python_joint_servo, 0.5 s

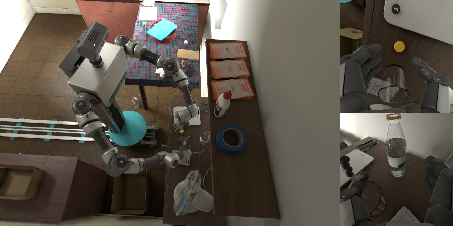R joints 75 39 -115 79 43 17 125, 745 -145 131, 51 78 -37, 84 -55 0, 114, tips 0 -67 145, 23 65 147, 0 65 147, -23 65 147. L joints 90 -4 -126 50 -65 63 81, 612 -42 80, 0 0 -100, 84 54 0, 60, tips 0 40 145, 23 -38 146, 0 -38 146, -23 -38 146. Torso joints 733. Base. Camera 672 -538 1370, -13 42 -90, 95 33 1
right.servo_j([1.310, 0.682, -2.005, 1.379, 0.746, 0.303, 2.175])
right.gripper.move(0.114)
right.move_thumb(0.000, -0.067, 0.145)
right.move_index(0.023, 0.065, 0.147)
right.move_middle(0.000, 0.065, 0.147)
right.move_ring(-0.023, 0.065, 0.147)
left.servo_j([1.567, -0.075, -2.199, 0.874, -1.136, 1.097, 1.417])
left.gripper.move(0.060)
left.move_thumb(0.000, 0.040, 0.145)
left.move_index(0.023, -0.038, 0.146)
left.move_middle(0.000, -0.038, 0.146)
left.move_ring(-0.023, -0.038, 0.146)
torso.move(0.733)
base.move(0.000, 0.000, 0.000)

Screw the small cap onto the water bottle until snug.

right.servo_j([1.303, 0.652, -2.006, 1.345, 0.752, 0.308, 2.177])
right.gripper.move(0.103)
right.move_thumb(0.000, -0.058, 0.145)
right.move_index(0.023, 0.058, 0.147)
right.move_middle(0.000, 0.058, 0.147)
right.move_ring(-0.023, 0.058, 0.147)
left.servo_j([1.551, -0.077, -2.200, 0.851, -1.135, 1.097, 1.401])
left.gripper.move(0.052)
left.move_thumb(0.000, 0.035, 0.145)
left.move_index(0.023, -0.033, 0.146)
left.move_middle(0.000, -0.033, 0.146)
left.move_ring(-0.023, -0.033, 0.146)
